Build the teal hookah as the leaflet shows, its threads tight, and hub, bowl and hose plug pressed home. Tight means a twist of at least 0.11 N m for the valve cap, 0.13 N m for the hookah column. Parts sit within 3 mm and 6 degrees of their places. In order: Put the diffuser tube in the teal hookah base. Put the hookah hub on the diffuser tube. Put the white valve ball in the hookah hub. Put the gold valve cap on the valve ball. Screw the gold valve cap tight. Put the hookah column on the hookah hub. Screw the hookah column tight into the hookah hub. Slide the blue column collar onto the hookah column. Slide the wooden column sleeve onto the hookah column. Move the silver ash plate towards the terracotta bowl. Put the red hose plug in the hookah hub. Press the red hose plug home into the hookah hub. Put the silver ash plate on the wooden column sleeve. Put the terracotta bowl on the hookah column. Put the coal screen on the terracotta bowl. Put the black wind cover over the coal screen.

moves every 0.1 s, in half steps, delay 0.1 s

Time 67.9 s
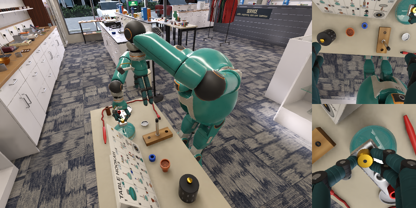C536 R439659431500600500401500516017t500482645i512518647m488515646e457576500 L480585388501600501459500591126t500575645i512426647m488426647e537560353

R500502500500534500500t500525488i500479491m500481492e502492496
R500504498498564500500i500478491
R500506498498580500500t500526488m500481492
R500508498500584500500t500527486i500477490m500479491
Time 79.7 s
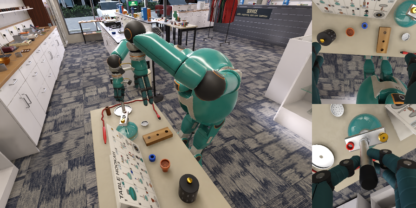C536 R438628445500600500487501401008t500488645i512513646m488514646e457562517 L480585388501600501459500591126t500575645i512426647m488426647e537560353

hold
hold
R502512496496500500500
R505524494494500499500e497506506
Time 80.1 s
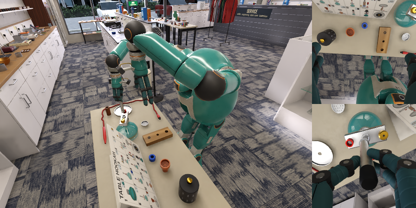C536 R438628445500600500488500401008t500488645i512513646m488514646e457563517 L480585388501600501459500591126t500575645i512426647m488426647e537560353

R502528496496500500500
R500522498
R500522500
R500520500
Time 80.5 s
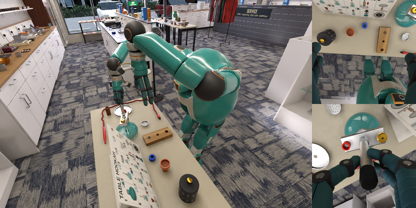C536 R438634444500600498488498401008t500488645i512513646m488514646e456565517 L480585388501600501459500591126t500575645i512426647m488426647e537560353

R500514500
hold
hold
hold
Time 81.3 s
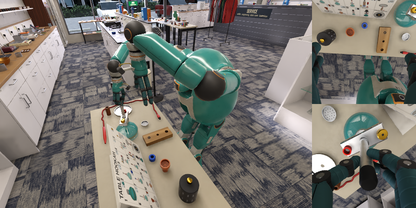C536 R438636444500600497449498414008t500488645i512512646m488514646e457564517 L480585388501600501460500591126t500575645i512426647m488426647e537560353

R504504496498612496500t500520491i500483493m500484493e505484492
R502504498498614496500
R502504498500614496500t500519491
R502504498500614496500e507482491
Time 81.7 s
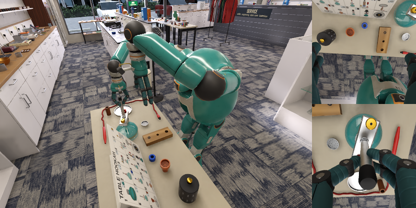C536 R438636444500600497402499479008t500487645i512512646m488514645e458561516 L480585388501600501459500591126t500575645i512426647m488426647e537560353

R502504498498612496500
R502504498498612496500
R502504500501612494500e507484489
R502504500501614494500
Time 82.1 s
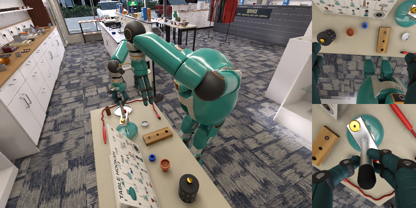C536 R438636443500600497418502557008t500487645i512512646m488514645e459557514 L480585388501600501459500591126t500575645i512426647m488426647e537560353

R502504500500614496500e509480487
R502504500500606496500
R502504502500568496500
R504504502500526498500
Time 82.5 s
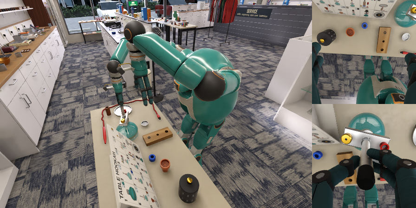C536 R438636443500600498481502598009t500487645i512512646m488513645e461554512 L480585388501600501459500591126t500575645i512426647m488426647e537560353

hold
hold
R504504500500502498500t500515493i500488495m500489495
Rt500505498i500496499m500496499
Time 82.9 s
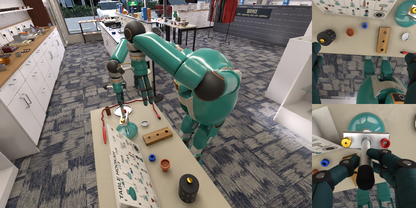C536 R438636443500600498486502599009t500487645i512512646m488513645e461553512 L480585388501600501459500591126t500575645i512426647m488426647e537560353

Rt500499500i500501500m500501500
R506504503500492500500t500498500i500502500m500502500
R506504501500452500500t500497500i500503500m500503500e498506504
R506504501502408502500t500496500i500504500m500504500
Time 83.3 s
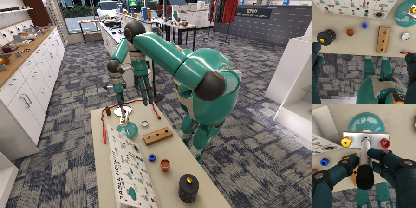C536 R438636443500600498472502596014t500484646i512515647m488515645e461554512 L480585388501600501459500591126t500575645i512426647m488426647e537560353

R504502500502388502500t500491500i500509500m500508501
R502502502502384502500t500493500i500509500m500506501e491518507
R500498502502384502500i500508500
R502498502502384502500i500502500
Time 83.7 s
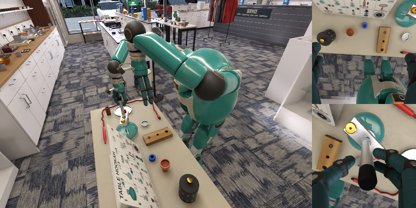C536 R439636444500600498410501543030t500476646i512524647m488522646e459558514 L480585388501600501459500591126t500575645i512426647m488426647e537560353

R502500502504384502500i500499500e493518505
R500500502504382502500m500501500
R500500502502382502500e496512504
R498502502502384500500i500499500
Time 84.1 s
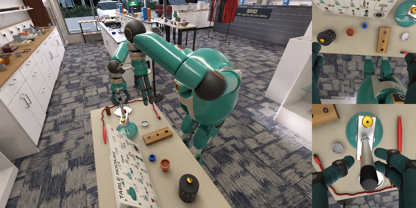C536 R439636444500600500409500460030t500476646i512524647m488523646e458561515 L480585388501600501459500591126t500575645i512426647m488426647e537560353

R498498502502384500500
R498500502502384500500e496514504
R498500500500384500500
R498500500500384500500
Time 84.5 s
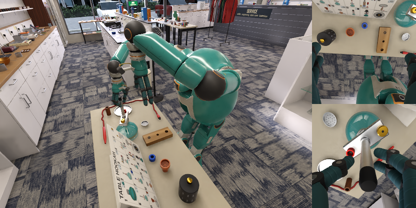C536 R438636444500600500470500404030t500476646i512523647m488523646e456565516 L480585388500600501459500591126t500575645i512426647m488426647e537560353

R498500500502384500500e496514502
R496500500502384502500
R498500498502382502500
R500500500502382500500e498510500
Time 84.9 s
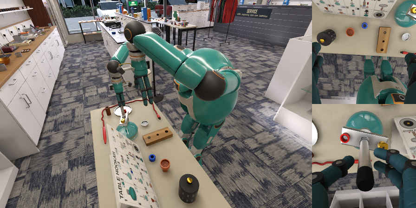C536 R438636444499600500553500415030t500476646i512523647m488523646e455568516 L480585388501600501459500591126t500575645i512426647m488426647e537560353

R500500498502384500500
R500500498502384500500
R500504498502384500500e496512500
R498500496500382500500t500504500i500495500m500496500
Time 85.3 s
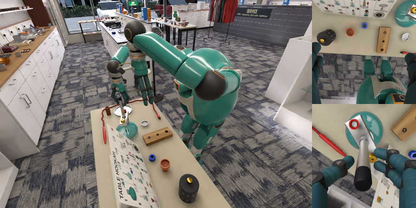C536 R438636444500600500599500485030t500476646i512523647m488523646e455571516 L480585388501600501459500591126t500575645i512426647m488426647e537560353

R500498496500384500500t500505500m500495500
R502498498502384500500t500505500i500495500e500506500
R502502500502382502500t500505500i500495500m500495500
R502500498500390502500t500505500i500495500m500495500
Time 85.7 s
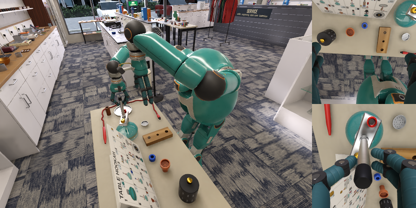C536 R438636443500600500576500565019t500481646i512518647m488518646e454573516 L480585388500600501459500591126t500575645i512426647m488426647e537560353

R500502500500432500500t500505500i500495500m500495500
R500500500t500499500i500494500m500495500
Rt500499500i500499500m500495500
R500500500500508500500i500500499m500495500
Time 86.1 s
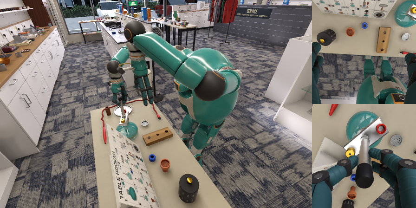C536 R438636443500600500553500585014t500482646i512515648m488512647e454574516 L480585388501600501459500591126t500575645i512426647m488426647e537560353

R500502500500548500500m500495500e502490498
R498502500500592500500m500495500
R498500502500614500500t500505498i500496499m500498499
R498500502498618500500t500513495i500490497m500492496e502488500
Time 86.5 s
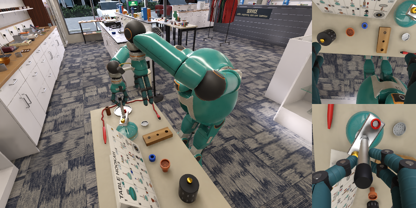C536 R438636443500600500590500544013t500482646i512515646m488509647e455573516 L480585388501600501459500591126t500575645i512426647m488426647e537560353

R500500504498618500500t500520491i500485494m500487493
R500500504498620498500t500520491m500486493e502486502
R502500504498618498500t500521490i500485494m500486493
R502500504500618500500
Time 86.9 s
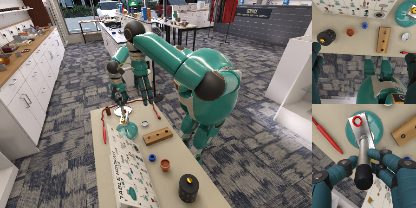C536 R437636444500600500591500459008t500485645i512512646m488507646e455570516 L480585388501600501459500591126t500575645i512426647m488426647e537560353

R504500504500620500500e504486498
R506500505498620498500
R506500505498618498500e504484500
R506500503498618498500
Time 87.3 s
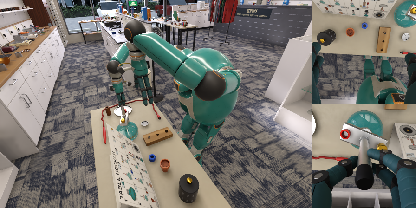C536 R438636444500600500527500404008t500485645i512513646m488508646e456567516 L480585388501600501459500591126t500575645i512426647m488426647e537560353

R506500501500618500500e504484496
R506500501500618500500
R506500499498620500500t500519491i500484493e507482495
R506500499498620498500
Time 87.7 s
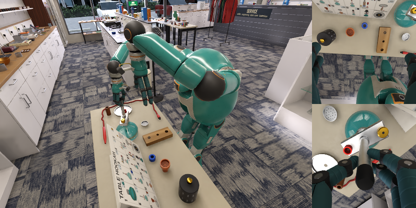C536 R438636444499600500443500418008t500485645i512513646m488508646e457564516 L480585388501600501459500591126t500575645i512426647m488426647e537560353

R508500497498618498500e507482493
R506500497498618498500e505484492
R507500495498618500500
R505500494498618500500e507480491
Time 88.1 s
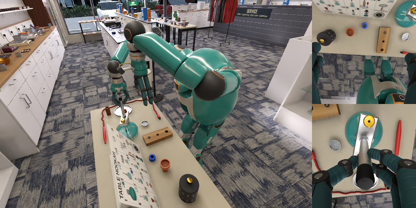C536 R438636444500600500400500491008t500485645i512513646m488508646e458561514 L480585388501600501459500591126t500575645i512426647m488426647e537560353

R505498494498618500500
R505498494498618498500
R503498492498618498500e509482487
R501498492498618500500i500483492m500487494e512476483
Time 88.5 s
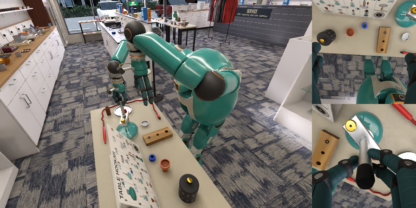C536 R438636444500600500429500570008t500486645i512513646m488508646e459557512 L480585388501600501459500591126t500575645i512426647m488426647e537560353

R501498492498618500500e512478485
R501498494498610500500e511480487
R499498494498570500500
R500498496498526500500
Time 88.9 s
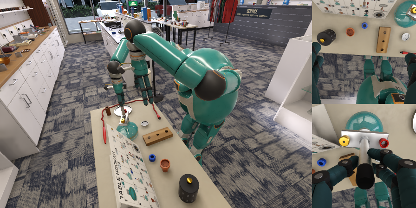C536 R438636444500600500494500600008t500486645i512513646m488508646e462553510 L480585388500600501459500591126t500575645i512426647m488426647e537560353

R500498496
R500498496500500500500
hold
Rt500514494i500486494m500490496
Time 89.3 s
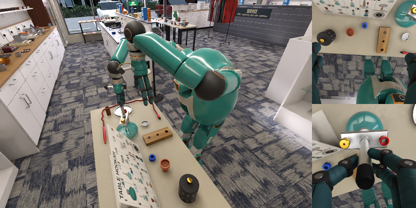C536 R438636444500600501496499600008t500485645i512514646m488508646e462553510 L480585388501600501459500591126t500575645i512426647m488426647e537560353

R500496496t500505498i500495498m500497499
R500496496498500500500t500499500i500501500m500501500
Rt500498500i500502500m500502500
R500498496500490502500t500497500i500503500m500503500
R500500498500450502500t500496500i500503500m500503500
R502500500500408500500t500493500i500507499m500512499
